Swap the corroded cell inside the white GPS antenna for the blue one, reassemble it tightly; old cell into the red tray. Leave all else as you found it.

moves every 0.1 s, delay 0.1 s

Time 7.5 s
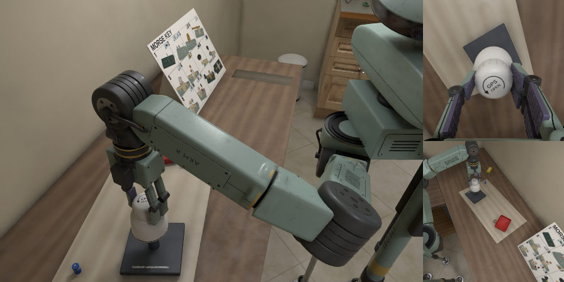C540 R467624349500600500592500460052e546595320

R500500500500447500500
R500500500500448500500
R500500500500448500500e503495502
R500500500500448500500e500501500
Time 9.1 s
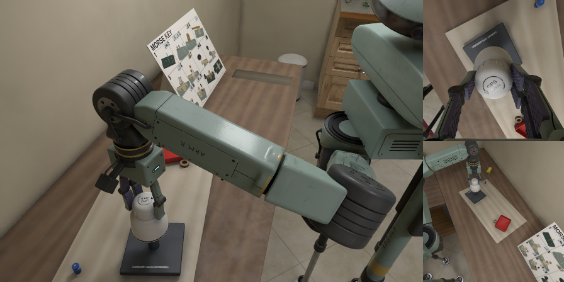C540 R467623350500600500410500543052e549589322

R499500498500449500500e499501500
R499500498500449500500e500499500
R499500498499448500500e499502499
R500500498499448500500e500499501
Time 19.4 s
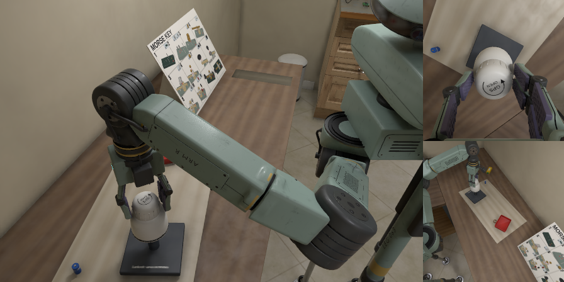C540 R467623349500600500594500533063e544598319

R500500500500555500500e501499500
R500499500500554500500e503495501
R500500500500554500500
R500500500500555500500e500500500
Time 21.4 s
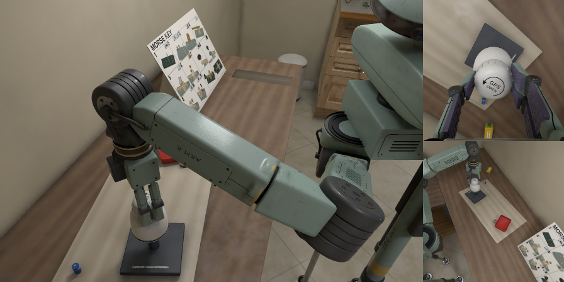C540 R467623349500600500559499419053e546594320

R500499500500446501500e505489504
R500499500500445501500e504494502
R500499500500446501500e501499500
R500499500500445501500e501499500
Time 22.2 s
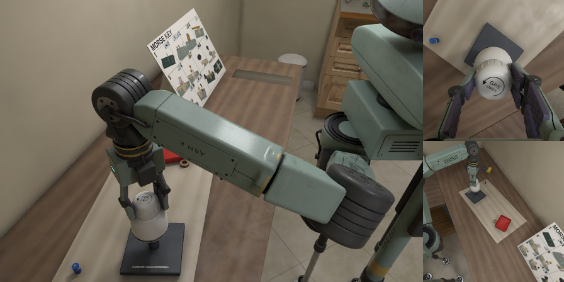C540 R467623349500600500577500564053e549589322

R500499500500445501500e500501500
R500499500500445500500
R499499500500445500500e499501500
R500499500500445500500e500499500
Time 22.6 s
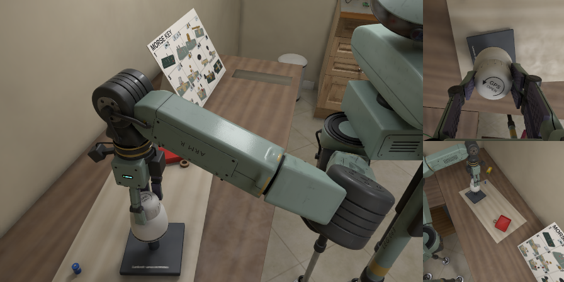C540 R467623349500600500508500600053e549589322

R500499499500446500500e499501499
R500499499499445500500e501497501
R500499499499446500500e499500500
R500499499500445500500e499500500
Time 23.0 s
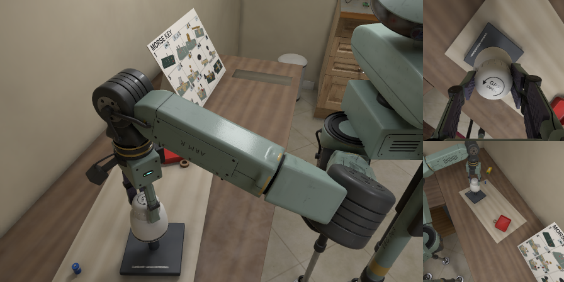C540 R467623349500600500433500574053e549589322

R500499499500446500500e499501500
R500499499500444500500e500498502
R500499499500445500500e499500501
R500499499500446500500e500498501
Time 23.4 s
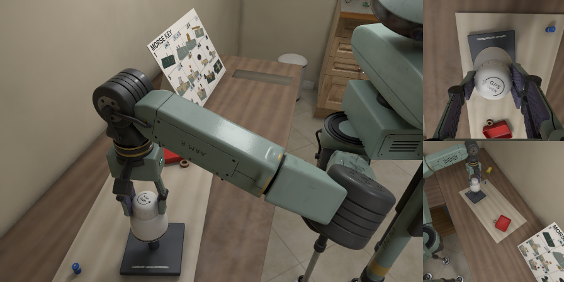C540 R467623349500600500401500512053e549589322

R500499499500446500500e499500500
R500499499500448500500
R500499499500468500500
R500499499500488500500
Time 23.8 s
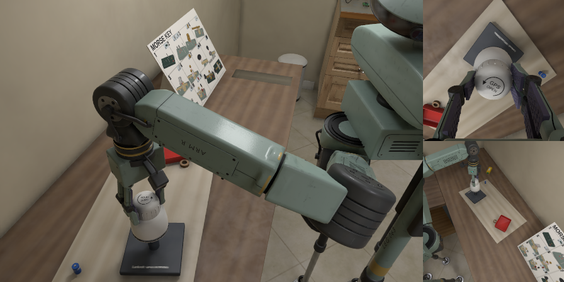C540 R467623349500600500428500430053e549588322

hold
hold
R500499499500506500510
R500499499500514500500
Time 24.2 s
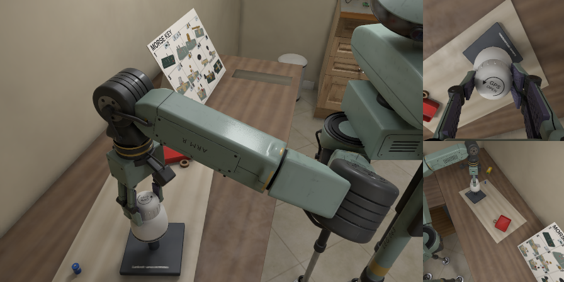C540 R467623349500600500436500423053e550587323

R500500500500529500500
R500500501500543499500e491516494
R500501500500550499500
R500501500500551500500
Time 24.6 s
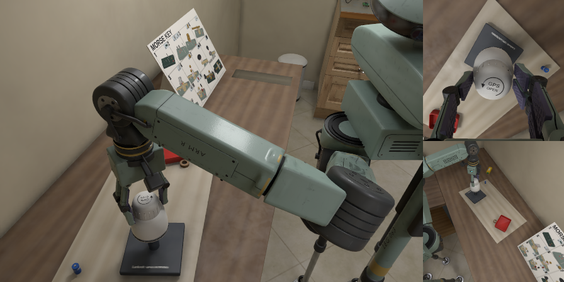C540 R467622349500600500411500454063e548591321

R501500501499551500500
R500500500499551500500
R500500500500550500500e498504499
R500500500500550500500
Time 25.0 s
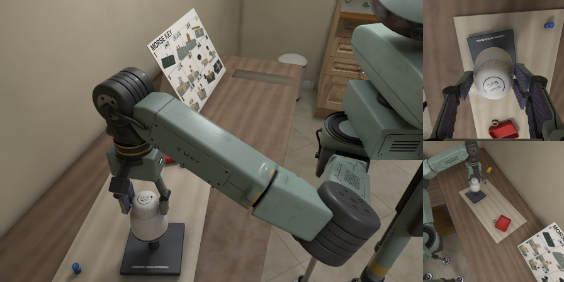C540 R467623349500600500404500529063e545597319

R500500500500551500500e502499500
R500500500500551500500e501497501
R500500500500550500500
R500500500500550500500e500500500
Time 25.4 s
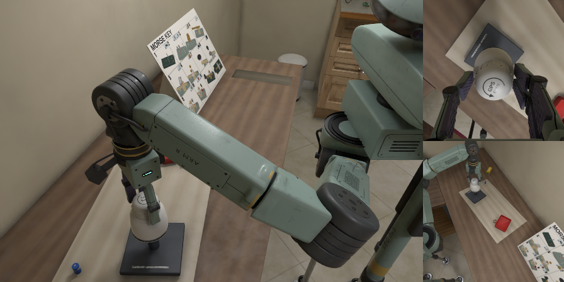C540 R467623349500600500450500587063e545597319

R500500500500550500500
R500499500500551500500e501497501
R500500500500551500500e501497501
R500500500500550500500e500500500
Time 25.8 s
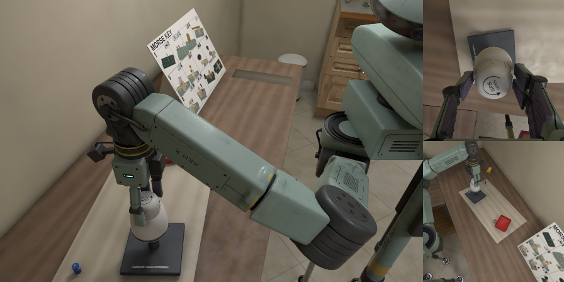C540 R467622349500600500515500599063e544597319

R500500500500550500500e501499500
R500500500500547500500
R500500500500530500500
hold
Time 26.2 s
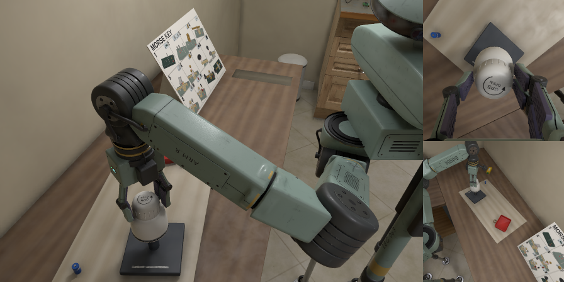C540 R467622349500600500583500556063e544598319

hold
hold
R500500500500494500477
R500500500500486500500
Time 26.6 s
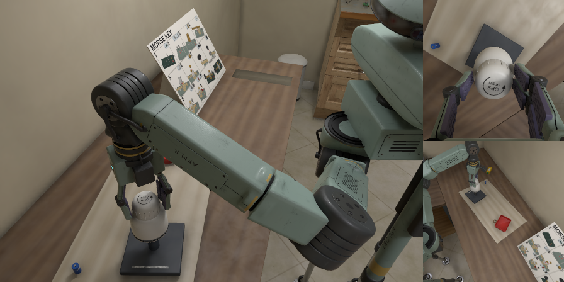C540 R467623349500600500588500548063e544598319

R500500500500471500500
R500500500500456500500
R500500500500449500500
R500499500500448500500
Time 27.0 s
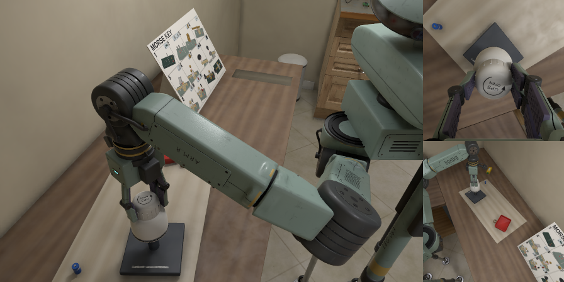C540 R467623349500600500569500573053e545595320

R500499500500448500500
R500499500500447500500e506488505
R500499500500448500500e503493503
R499499500500449500500e500499501
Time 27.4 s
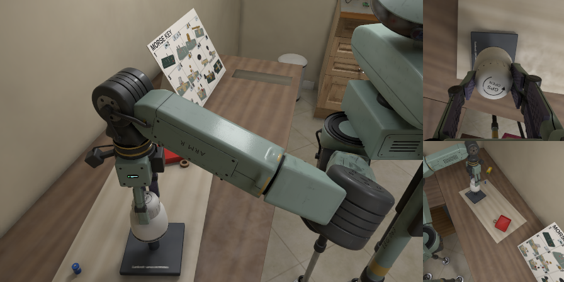C540 R467622349500600500487500599052e549589322

R499498500500448500500e500500500
R499498500500447500500e499501500
R500498500500448500500e500499500
R500498500500447500500e499500500
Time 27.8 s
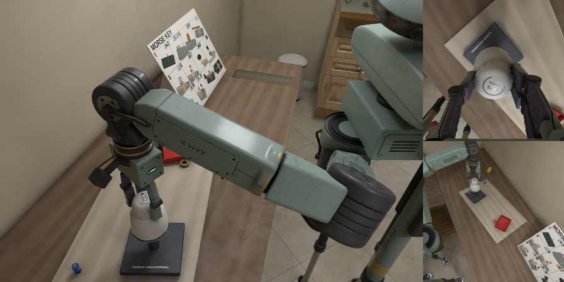C540 R467622349500600500421500562052e549589322

R500498499500447500500e500498501
R500498499500448500500e499500501
R500498499500448500500e499499501
R500498499500451500500e499498501
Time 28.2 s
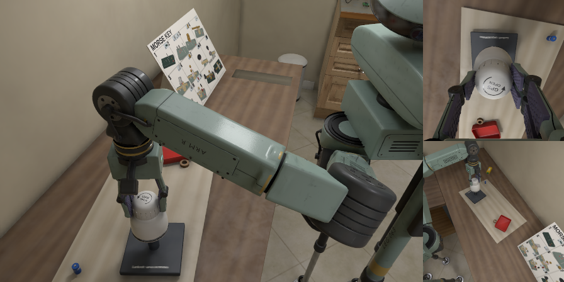C540 R467622349500600500401500488052e549589322

R500499499500469500500
hold
R500500500499498500500
hold
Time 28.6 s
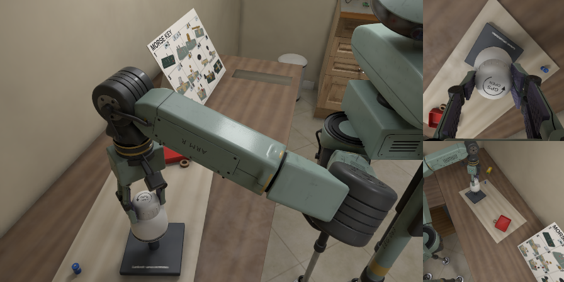C540 R467622349500600500417500445052e549588322

hold
R500496500500502500500
R500491500500503500500
R500486500500504500500
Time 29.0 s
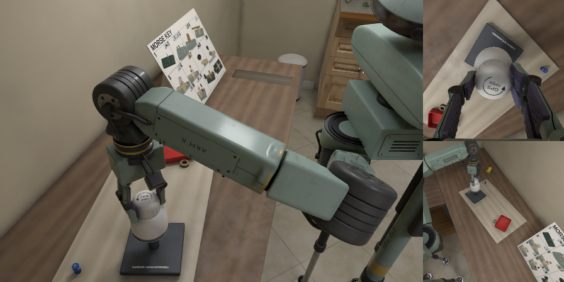C540 R467621349500600500416500445052e549588322

R500482500500505500500
R500480500500506500500
R500480501500506500500
R500484501500507499500
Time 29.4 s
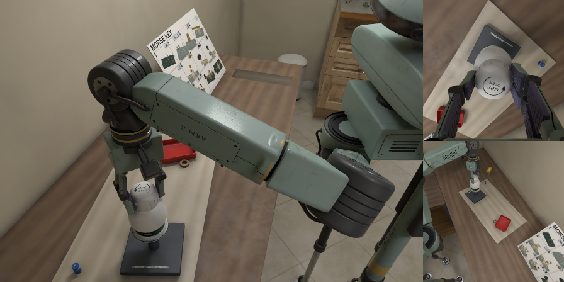C540 R467614349499600500413500451052e548585325

R501490502500508500500
R504493510499511500500
R509494520499514500500
R514496533500516500500e499501500
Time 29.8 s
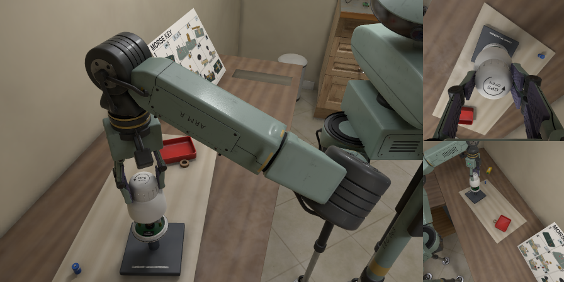C540 R468609350500600500408500460052e547584326

R518499541501517500500
R519502543500518499500
R518505542500518499500
R516511537501518499500
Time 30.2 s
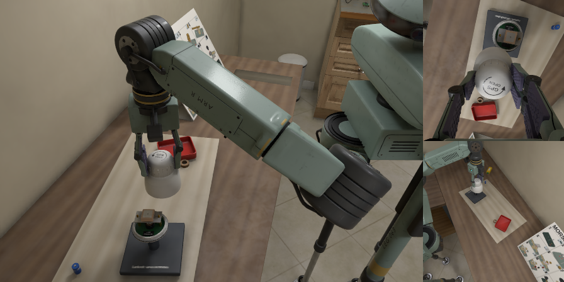C540 R474608365499600499401499484052e547584326

R513518529501517500500
R510527521501517500500
R506533515501517499500e491522490
R503540508500517499500e491527488
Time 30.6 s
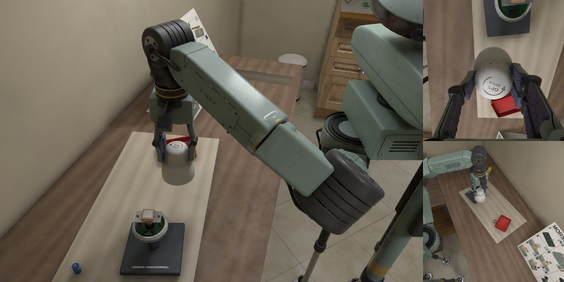C540 R480614379499600499401499511052e545587325

R501545503500517500500
R500544500500516500500
R500537499501514500500
R500530500500511500500
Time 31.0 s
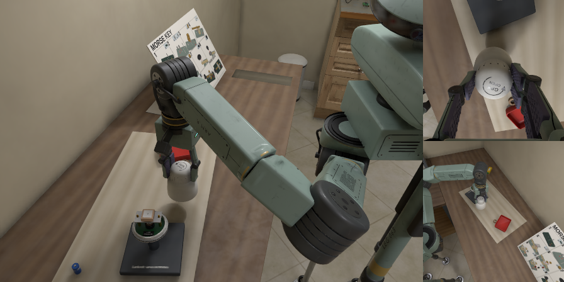C540 R482634382500600499408500538052e542598320

R500521500500507500500
R500516500
R500512500
R500507500
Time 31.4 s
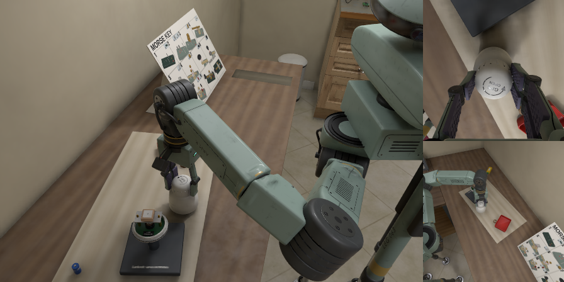C540 R482644382500600500413500549052e541605318

hold
hold
R500501500500500500517
hold
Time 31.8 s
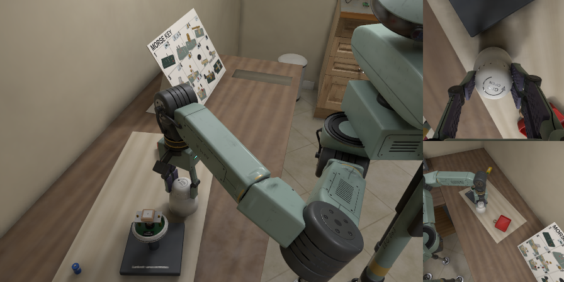C540 R482647382500600500413500549052e541606317

hold
hold
R500499500
hold
